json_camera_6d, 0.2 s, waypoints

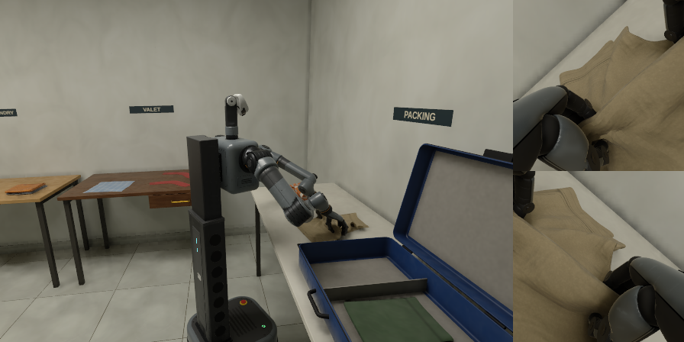R 414 323 1562, 0 96 26, 98 -6 19, 10, tips 19 43 118, 25 67 123, 6 72 123, -16 89 121. L 391 280 1730, 1 97 25, -100 3 -7, 14, tips 19 -44 118, 26 -71 124, 6 -77 123, -17 -91 121. Base. Camera 723, -2 -97 -25
{"right": {"position": [0.414, 0.323, 1.562], "rotation": [-0.201, -0.257, 0.945, 0.979, -0.057, 0.193], "gripper": 0.010, "thumb": [0.019, 0.043, 0.118], "index": [0.025, 0.067, 0.123], "middle": [0.006, 0.072, 0.123], "ring": [-0.016, 0.089, 0.121]}, "left": {"position": [0.391, 0.280, 1.730], "rotation": [0.076, 0.250, -0.965, -0.997, 0.030, -0.071], "gripper": 0.014, "thumb": [0.019, -0.044, 0.118], "index": [0.026, -0.071, 0.124], "middle": [0.006, -0.077, 0.123], "ring": [-0.017, -0.091, 0.121]}, "base": [0.000, 0.000, 0.000]}

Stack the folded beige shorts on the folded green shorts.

{"right": {"position": [0.414, 0.326, 1.561], "rotation": [-0.200, -0.252, 0.947, 0.980, -0.053, 0.193], "gripper": 0.052, "thumb": [0.017, 0.008, 0.124], "index": [0.027, 0.086, 0.125], "middle": [0.006, 0.087, 0.125], "ring": [-0.016, 0.088, 0.121]}, "left": {"position": [0.390, 0.282, 1.733], "rotation": [0.078, 0.257, -0.963, -0.997, 0.019, -0.076], "gripper": 0.053, "thumb": [0.017, -0.008, 0.124], "index": [0.027, -0.087, 0.125], "middle": [0.006, -0.087, 0.125], "ring": [-0.017, -0.088, 0.121]}, "base": [0.000, 0.000, 0.000]}
